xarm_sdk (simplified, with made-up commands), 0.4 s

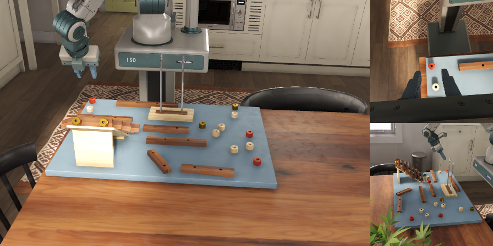R 390 -179 904, -54 1 -84, 1 100 0, 38. Camera 1604 166 1402, -88 -2 -48, -3 100 3
arm.set_servo_cartesian([389.8, -178.8, 903.9, 179.9, -32.6, 179.7])
arm.set_gripper_position(292)

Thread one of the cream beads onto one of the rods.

arm.set_servo_cartesian([414.4, -176.0, 843.2, 180.3, -43.9, 179.4])
